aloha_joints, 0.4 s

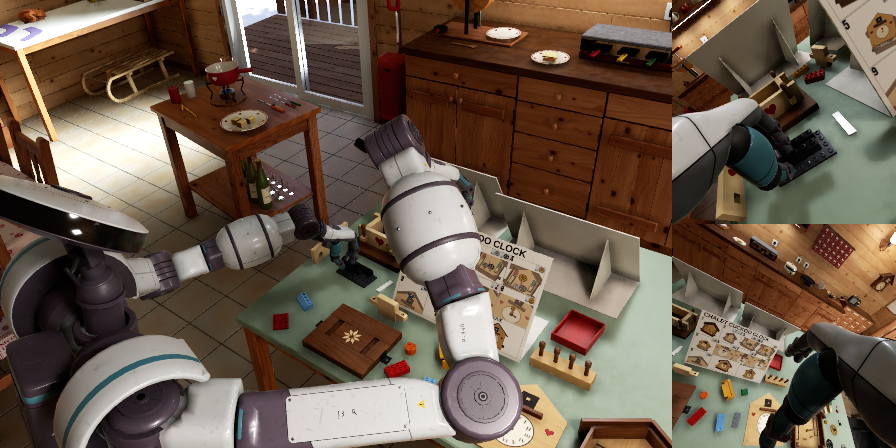R joints 96 37 -55 108 61 -105 57, 683 -116 568, 0 0 -100, 100 0 0, 119, tips 21 -14 152, 30 130 154, 6 130 155. L joints 44 41 -30 80 34 -57 24, 809 419 64, 5 -1 -100, -99 -10 -5, 10, tips 22 -42 153, 33 -73 154, 9 -72 154. Torso joints 552. Base. Camera -38 -861 1295, 44 69 -58, 80 -59 -9
[0.761, 0.724, -0.523, 1.391, 0.601, -0.992, 0.425, 0.08, 0.022, -0.042, 0.153, 0.033, -0.073, 0.154, 0.009, -0.072, 0.154, 1.681, 0.654, -0.958, 1.885, 1.067, -1.835, 0.986, 1.00, 0.021, -0.014, 0.152, 0.030, 0.130, 0.154, 0.006, 0.130, 0.155, 0.552, 0.000, 0.000, 0.000]

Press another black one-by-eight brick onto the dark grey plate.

[0.752, 0.708, -0.529, 1.357, 0.596, -0.955, 0.408, 0.00, 0.023, -0.062, 0.146, 0.032, -0.064, 0.151, 0.008, -0.062, 0.150, 1.681, 0.653, -0.958, 1.885, 1.067, -1.836, 0.987, 1.00, 0.021, -0.014, 0.152, 0.030, 0.130, 0.154, 0.006, 0.130, 0.155, 0.552, 0.000, 0.000, 0.000]
